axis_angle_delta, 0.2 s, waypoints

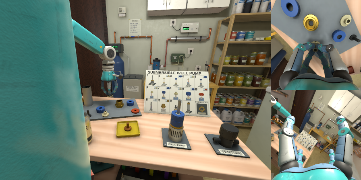R 369 14 599, 31 95 -7, 91 -32 -25, 126, tips 0 -73 123, 72 0 123, 0 72 123, -72 0 123. L 302 674 86, -1 1 -100, -33 -94 -1, 10, tips 0 10 123, 12 0 123, 0 -13 123, -11 0 123. Base. Head 60 19. Camera 124 81 309, 48 82 -33, 86 -51 0

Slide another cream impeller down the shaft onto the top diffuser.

right position: 0.0 0.0 0.0
left position: 1.4 -4.8 1.5; rotation: -0.06 -0.09 0.99 4.5; gripper: 0.0; thumb: 0.0 -1.1 -0.6; index: -1.6 0.0 -0.9; middle: 0.0 1.6 -0.9; ring: 1.6 0.0 -0.9
